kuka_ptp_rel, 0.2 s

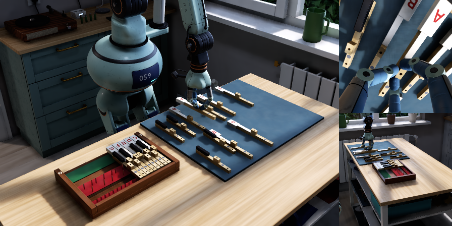R joints 2 35 120 0 20 -92, 406 -16 72, 0 0 -100, 0 100 0, 10, tips 0 -3 144, 16 7 146, -17 8 146. Torso joints 307. Base. Camera 1322 -957 837, -64 56 -52, 66 75 -1

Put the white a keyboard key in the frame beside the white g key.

PTP_REL {A1 4.27, A2 -2.21, A3 -1.80, A4 1.50, A5 4.38, A6 -5.11}
GRIP(0.0)
